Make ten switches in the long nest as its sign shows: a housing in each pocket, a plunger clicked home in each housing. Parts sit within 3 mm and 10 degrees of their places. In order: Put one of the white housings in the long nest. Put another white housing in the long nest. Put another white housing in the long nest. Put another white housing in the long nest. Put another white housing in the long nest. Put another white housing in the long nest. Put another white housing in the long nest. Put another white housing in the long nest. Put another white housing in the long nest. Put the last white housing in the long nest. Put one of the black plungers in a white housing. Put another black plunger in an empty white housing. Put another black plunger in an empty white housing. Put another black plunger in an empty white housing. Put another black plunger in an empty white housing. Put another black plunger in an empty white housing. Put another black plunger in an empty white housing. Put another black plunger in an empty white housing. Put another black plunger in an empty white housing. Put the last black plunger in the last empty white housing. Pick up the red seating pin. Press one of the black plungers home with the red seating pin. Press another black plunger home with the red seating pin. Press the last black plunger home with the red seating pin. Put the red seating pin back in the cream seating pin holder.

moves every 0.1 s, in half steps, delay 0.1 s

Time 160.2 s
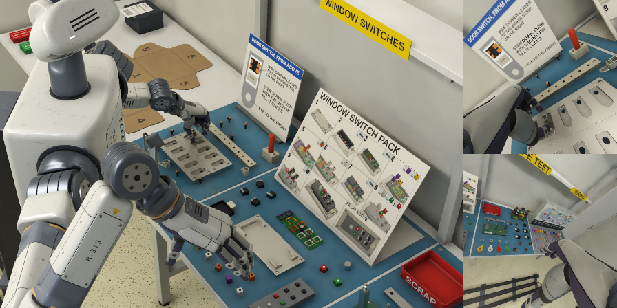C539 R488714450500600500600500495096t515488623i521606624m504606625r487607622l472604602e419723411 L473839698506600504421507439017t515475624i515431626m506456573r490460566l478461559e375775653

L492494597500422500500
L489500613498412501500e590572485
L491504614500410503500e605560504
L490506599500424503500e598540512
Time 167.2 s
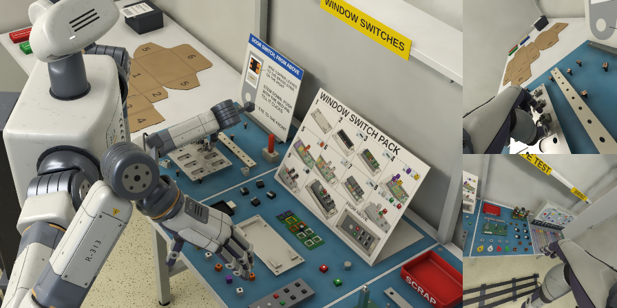C539 R488714450500600500600500495096t515488623i521606624m504606625r487607622l472604602e419723411 L479843688494600507558509419012t515472624i515434625m506457570r490460561l478461556e423807627

L497480500500502500500m500500502r500500502l501499503
L485472498500506500500m500500502r500500502l501500501e475496508
L461476492499512498500m500500502r500500502e446496502
L430484484499520498500r500500502e406490489
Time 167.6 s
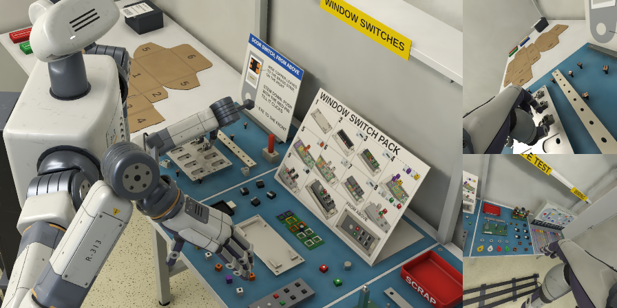C539 R488715450500600500600500495096t515488623i521606624m504606625r487607622l472604602e419723411 L478839688494600507557509418012t515472624i515434626m506457573r490460564l479461559e421807627

L400494476499530498500e366480474
L379498470499536498500l500500501e335460463
L372500468499540498500e326438455
L373500470499540498500e328414451
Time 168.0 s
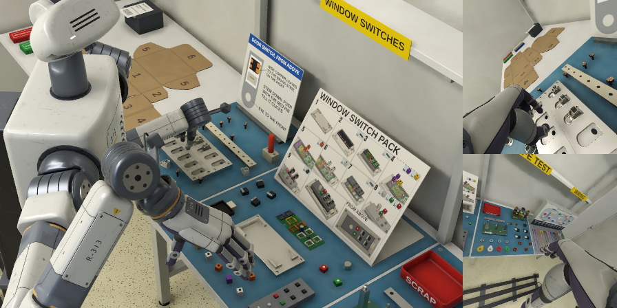C539 R488715450500600500600500495096t515488623i521606624m504606625r487607622l472604602e419724411 L460838683496600507541508409012t515472624i515434626m506457574r490460566l479461559e397803623

L373500470499540498500e335392450
L376502473499538498500e345366468
L379504473499536498500e359344487
L401508475497530500500e398358499
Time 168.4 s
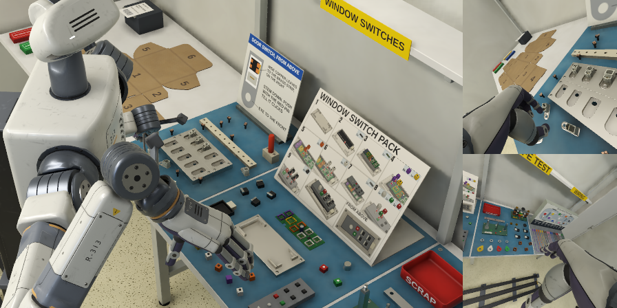C539 R488715450500600500600500495096t515488623i521606624m504606625r487607622l472604602e419724411 L436837677499600507515507401012t515472624i515434626m506457574r490460566l479461560e364782613

L429512482497522500500e442406485
L462512490499512498500e476458476
L483508496500504500500
hold
